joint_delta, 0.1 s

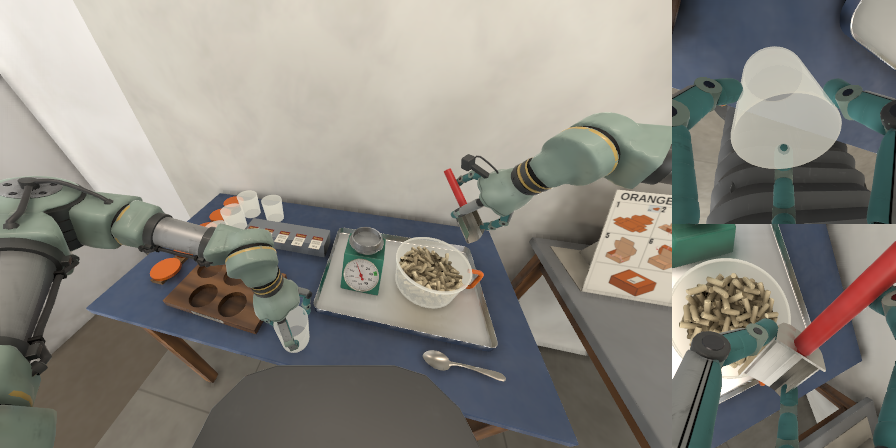R joints 131 62 -124 115 -106 64 -86, 534 -298 1049, 51 22 -83, 48 -87 7, 87, tips 0 -14 148, 64 38 146, -54 38 146. L joints 97 36 -113 130 -117 73 30, 358 102 853, -4 -17 -98, 73 -68 9, 71, tips 0 43 147, 38 -22 147, -38 -22 147. Torso joints 325. Base. Head 0 40. Camera 111 -1 1369, 76 0 -65, 0 -100 0

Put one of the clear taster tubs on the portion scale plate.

R500500500500500500500485t500526485i495483502m509477501 L500500500500500500500485t500495498i492505498m508505498 B500500500 E500500
